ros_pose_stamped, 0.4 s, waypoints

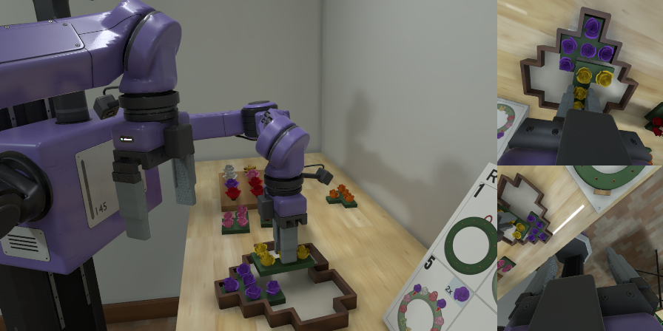R 368 -217 1009, 0 0 -100, -10 -99 0, 94. L 480 -1 839, 0 0 -100, -54 84 0, 24. Base. Camera 617 -607 1208, -30 90 -30, 95 30 -5
right_pose: {position: {x: 0.3685, y: -0.2166, z: 1.0088}, orientation: {x: -0.999, y: 0.052, z: 0.002, w: 0.001}}
right_gripper: {position: 0.0940}
left_pose: {position: {x: 0.4798, y: -0.0006, z: 0.8386}, orientation: {x: -0.284, y: 0.959, z: -0.001, w: 0.001}}
left_gripper: {position: 0.0243}
base: {forward: 0.0000, left: 0.0000, turn_left: 0.000}

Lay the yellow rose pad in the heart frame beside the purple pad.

right_pose: {position: {x: 0.3686, y: -0.2163, z: 1.0089}, orientation: {x: -0.999, y: 0.052, z: 0.001, w: 0.001}}
left_pose: {position: {x: 0.4801, y: 0.0002, z: 0.8191}, orientation: {x: -0.284, y: 0.959, z: -0.001, w: 0.001}}
left_gripper: {position: 0.0196}
